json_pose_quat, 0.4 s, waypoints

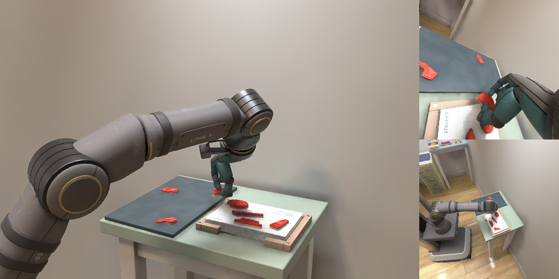R 531 -19 45, 0 0 -100, 45 90 0, 11, tips 14 23 90, 15 55 92, 5 37 53. Base. Camera -47 -595 378, 66 70 -26, 73 -69 -1
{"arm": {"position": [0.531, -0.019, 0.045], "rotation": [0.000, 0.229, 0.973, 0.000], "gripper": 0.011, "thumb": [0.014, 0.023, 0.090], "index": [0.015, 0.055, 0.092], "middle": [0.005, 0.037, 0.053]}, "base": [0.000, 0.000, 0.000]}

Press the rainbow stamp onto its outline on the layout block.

{"arm": {"position": [0.537, -0.031, 0.045], "rotation": [-0.001, 0.269, 0.963, 0.001], "gripper": 0.000, "thumb": [0.015, 0.026, 0.089], "index": [0.016, 0.050, 0.090], "middle": [0.005, 0.038, 0.053]}}
